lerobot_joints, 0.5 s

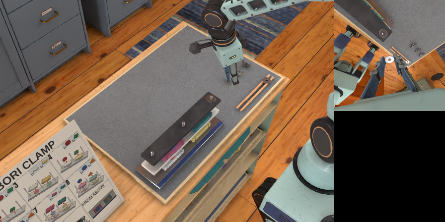R joints 31 11 32 121 -23 60 -45, 377 -84 204, -13 -24 -96, 86 -51 2, 28. Torso joints 310. Base. Camera -1 648 1064, 40 -47 -79, -75 -66 0
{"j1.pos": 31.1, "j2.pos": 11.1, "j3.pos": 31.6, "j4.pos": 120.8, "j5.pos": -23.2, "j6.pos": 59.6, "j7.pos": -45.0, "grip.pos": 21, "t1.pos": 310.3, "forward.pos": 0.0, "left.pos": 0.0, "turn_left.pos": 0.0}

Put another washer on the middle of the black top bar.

{"j1.pos": 16.3, "j2.pos": 19.8, "j3.pos": 31.9, "j4.pos": 106.7, "j5.pos": -14.3, "j6.pos": 73.1, "j7.pos": -7.2, "grip.pos": 17, "t1.pos": 310.3, "forward.pos": 0.0, "left.pos": 0.1, "turn_left.pos": 0.0}
